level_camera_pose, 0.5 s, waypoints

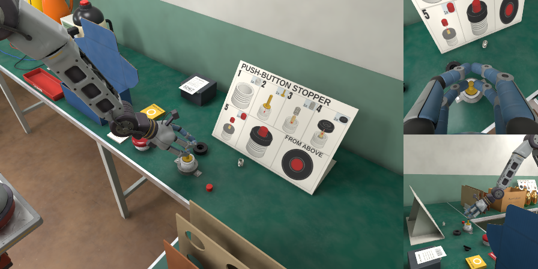R -41 699 686, 69 67 27, 37 0 -93, 0, tips 18 -5 146, 18 8 146, -18 12 147, -18 -11 147. Base. Camera 811, 0 69 72, 100 0 0
R490675421569567527537500407000t500500500i500500500m500500500r500500500 B500500500

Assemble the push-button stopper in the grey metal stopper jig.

R490678421569567527537500407000t500502498i500497499m500492497r500508497
